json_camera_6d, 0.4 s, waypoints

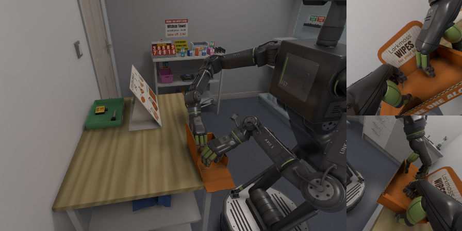R 131 135 922, 3 87 50, 16 48 -86, 59, tips 15 11 124, 21 89 125, 4 81 124, -12 80 121, -28 82 109. L 158 187 807, -22 85 47, 96 9 27, 38, tips 14 -21 125, 21 -74 126, 4 -74 126, -13 -75 122, -28 -77 109. Base. Camera 1433, -2 -85 -52
{"right": {"position": [0.131, 0.135, 0.922], "rotation": [0.986, -0.109, 0.127, 0.164, 0.485, -0.859], "gripper": 0.059, "thumb": [0.015, 0.011, 0.124], "index": [0.021, 0.089, 0.125], "middle": [0.004, 0.081, 0.124], "ring": [-0.012, 0.080, 0.121], "little": [-0.028, 0.082, 0.109]}, "left": {"position": [0.158, 0.187, 0.807], "rotation": [-0.186, -0.512, 0.839, 0.958, 0.095, 0.270], "gripper": 0.038, "thumb": [0.014, -0.021, 0.125], "index": [0.021, -0.074, 0.126], "middle": [0.004, -0.074, 0.126], "ring": [-0.013, -0.075, 0.122], "little": [-0.028, -0.077, 0.109]}, "base": [0.000, 0.000, 0.000]}

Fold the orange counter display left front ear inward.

{"right": {"position": [0.134, 0.145, 0.931], "rotation": [0.985, -0.116, 0.125, 0.168, 0.517, -0.840], "gripper": 0.044, "thumb": [0.015, 0.015, 0.124], "index": [0.021, 0.085, 0.125], "middle": [0.004, 0.081, 0.125], "ring": [-0.012, 0.079, 0.121], "little": [-0.028, 0.081, 0.109]}, "left": {"position": [0.162, 0.196, 0.759], "rotation": [-0.187, -0.514, 0.837, 0.979, -0.023, 0.204], "gripper": 0.039, "thumb": [0.015, -0.019, 0.125], "index": [0.021, -0.074, 0.126], "middle": [0.004, -0.074, 0.126], "ring": [-0.013, -0.075, 0.122], "little": [-0.028, -0.077, 0.109]}, "base": [0.000, 0.000, 0.000]}
